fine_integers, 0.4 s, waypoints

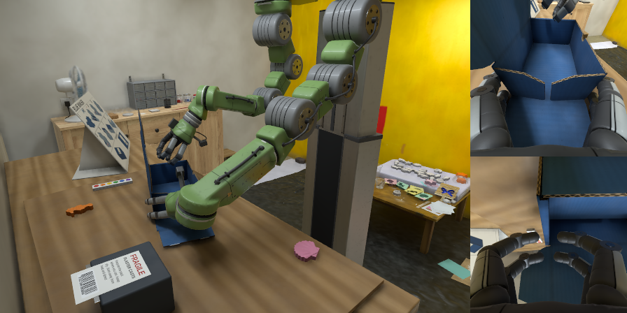R 552 -96 99, 65 -6 -75, 9 100 0, 25, tips 18 -20 131, 18 20 130, -18 15 131, -18 -16 131. L 558 107 41, -5 -91 -42, -100 5 0, 126, tips 19 78 145, 18 -78 144, -18 -78 144, -18 78 145. Base. Camera 719 849 442, -39 -86 -34, -91 42 -2
55188,-9578,9898,1045,24239,-433,2456,1808,-2043,13104,1842,2013,12954,-1842,1538,13117,-1842,-1573,13106,55757,10725,4142,14763,-15500,9390,12610,1903,7784,14458,1842,-7811,14439,-1842,-7812,14447,-1842,7813,14451,0,0,0

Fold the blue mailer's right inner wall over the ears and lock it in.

54895,-9472,11446,1048,26492,-223,3385,1805,-2523,13083,1842,2467,13083,-1842,2467,13086,-1842,-2378,13101,55814,10748,4015,14771,-15488,9377,12505,1797,7583,14558,1842,-7525,14546,-1842,-7780,14482,-1842,7874,14399,-3,-11,2
